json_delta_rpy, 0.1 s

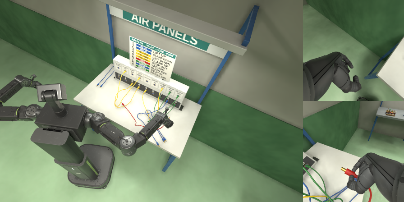R 206 -709 1095, 58 9 -81, -34 -87 -35, 4, tips 14 25 91, 15 46 93, 5 38 53, -8 37 47, -19 35 43. L 391 374 1046, 10 -62 -78, -65 -64 42, 14, tips 14 -21 90, 14 -58 91, 5 -37 62, -8 -34 56, -18 -33 50. Base. Camera -429 -528 2212, 58 -2 -81, 10 -99 10

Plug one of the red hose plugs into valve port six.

{"right": {"grip": 0.00}}
